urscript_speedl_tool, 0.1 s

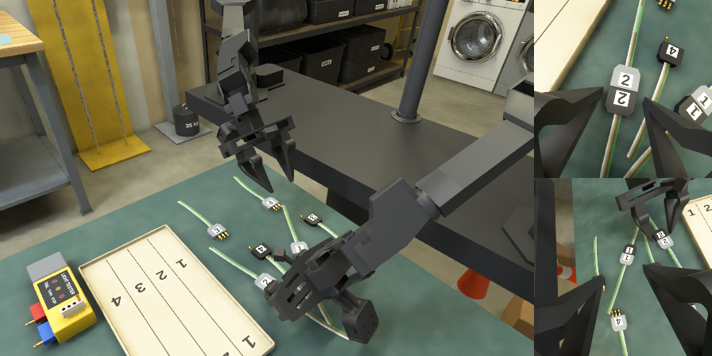R 30 393 528, 41 78 -46, -75 1 -66, 48. L 32 506 377, -44 83 35, 63 0 78, 48. Camera 518, 1 59 81, 100 -2 0

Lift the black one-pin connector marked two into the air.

speedl(in_tool([0.000, 0.000, 0.000, 0.00, 0.00, 0.00]), a=5) # right
rq_move(70) # right
speedl(in_tool([0.009, 0.003, 0.006, 0.00, 0.00, 0.00]), a=5) # left
rq_move(175) # left
